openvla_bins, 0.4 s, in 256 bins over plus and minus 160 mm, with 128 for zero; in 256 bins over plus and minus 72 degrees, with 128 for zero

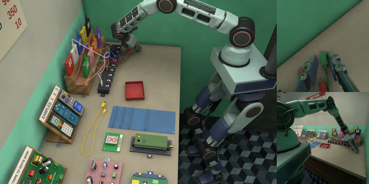R -8 -285 1714, 37 16 92, 82 41 -40, 26. Base. Camera 1044, 0 -71 -71

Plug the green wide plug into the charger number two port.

128 134 133 128 128 128 48 128 128 128
